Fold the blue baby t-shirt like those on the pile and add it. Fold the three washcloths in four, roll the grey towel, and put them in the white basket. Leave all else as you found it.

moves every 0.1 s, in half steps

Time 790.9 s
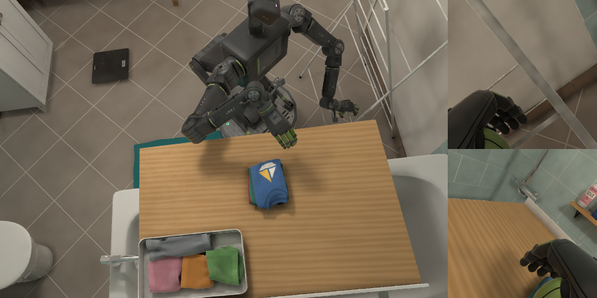C567 R521810386520598490558480421080t515499624i521594626m504594625r488595622l473595607e433806394 L629971486525597503404525488055t515488625i521418626m504418625r488418622l472416609e595879536

hold
hold
Lt500494500i500505500m500505500r500505500l500504500
L502500501
L502502501t500494500i500505500m500505500r500505499l500504500
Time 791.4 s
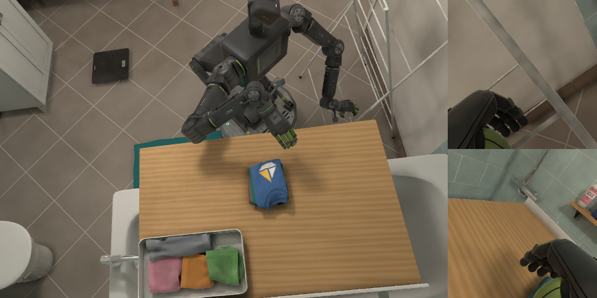C567 R521810386520598490558480421080t515499624i521594626m504594625r488595622l473595607e433806394 L629971486525597503404525488048t515484625i521422626m504422625r488421622l472419609e595879536

L502502501t500496500i500506500m500505500r500506499l500504500
L503502499t500496500i500506500m500505500l500504500
Lt500496500i500506500m500505500r500504500l500504500
Lt500496500i500506500m500505500r500504500l500504500
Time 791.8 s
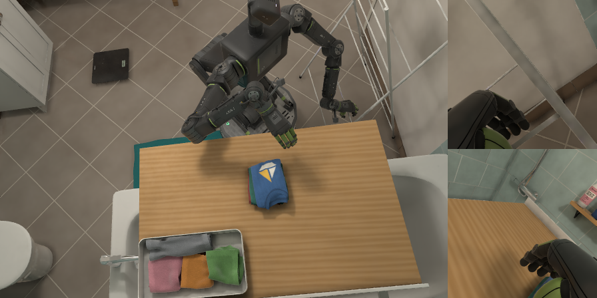C567 R521810386520598490558480421080t515499624i521594626m504594625r488595622l473595607e433806394 L630972486525597503404525488035t515479625i521429626m504429625r488428621l472424609e595879536

Lt500495500i500506500m500505500r500504500l500504500
Lt500495500i500506500m500505500r500504500l500504500
Lt500495500i500507500m500505500r500504500l500505500
Lt500495500i500506500m500505500r500504500l500505500
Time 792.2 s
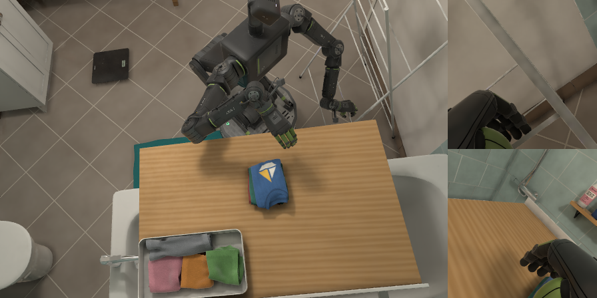C567 R521810386520598490558480421080t515499624i521594626m504594625r488595622l473595607e433806394 L630972486525597503404525488022t515473625i521437626m505435625r488433621l472430609e595879536

Lt500495499i500507499m499505500r500504500l500505500
Lt500495499i500507499m499505500r500504500l500506500
Lt500496500i500506500m500505500r500504500l500506500
Li500504500m500505500r500504500l500506500
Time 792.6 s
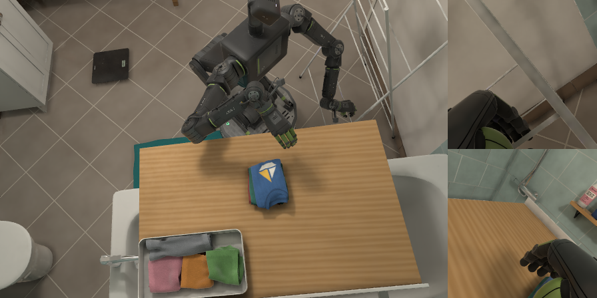C567 R521810386520598490558480421080t515499624i521594626m504594625r488595622l473595607e433806394 L630972486525597503404525488010t515468624i521445626m504441625r488438621l472437609e595879536

Lt500497500i500505500m500505500r500504500l500506500
Lt500496500i500504500m500505500r500504500l501506500
Lt500495500m500505500r500504500l501506500
Lt500496500i500501500m500505500r500504500l500505500
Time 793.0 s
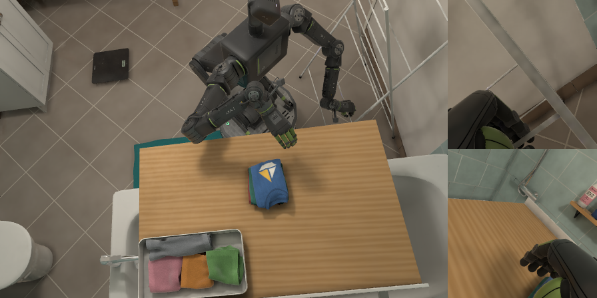C567 R521810386520598490558480421080t515499624i521594626m504594625r488595622l473595607e433806394 L630972486525597503404525488001t515464624i521448626m504447625r488443621l473445610e595879536

Lt500495500m500503500r500504500
Lt500495500r500504500
Lt500495500r500504500
Lt500497498i500505498m500501499r500507500l501502499
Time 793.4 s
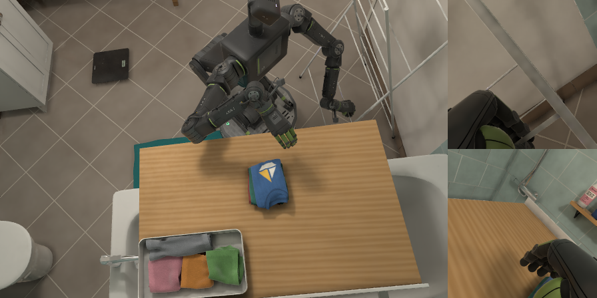C567 R521810386520598490558480421080t515499624i521594626m504594625r488595622l473595607e433806394 L630972486525597503404525488000t515460625i521447626m504449625r488447621l472446610e595879536

Lt501488494i499510496m500504498
Lt503478490i498515494m501506497
Lt503475488i498516493m501507497r500504498
hold
L497494501i500517493r501504498l500502499
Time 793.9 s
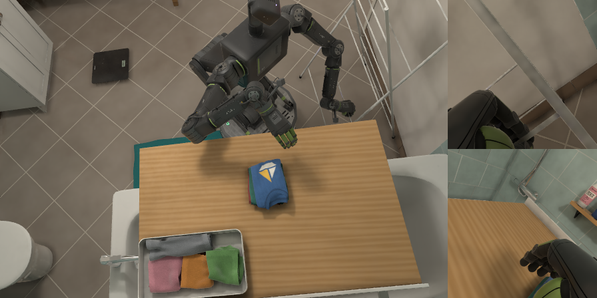C567 R521810386520598490558480421080t515499624i521594626m504594625r488595622l473595607e433806394 L630972486525597503404525488000t515457623i521449626m504453624r487452621l472446609e595879536

L496492503
L495490502i499517492
L496488503t504475488i501518492r501503499
L499486502
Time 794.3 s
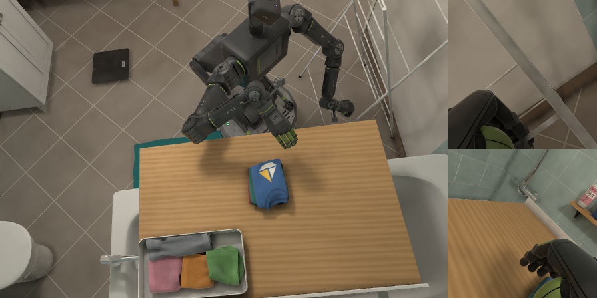C567 R521810386520598490558480421080t515499624i521594626m504594625r488595622l473595607e433806394 L629972486524597503404524488000t515458623i520450625m504453624r488452621l472447609e595879536

L499484502t503475488i498516493l500501500
L496484503500500500500
L494488503
L491486504r500503498
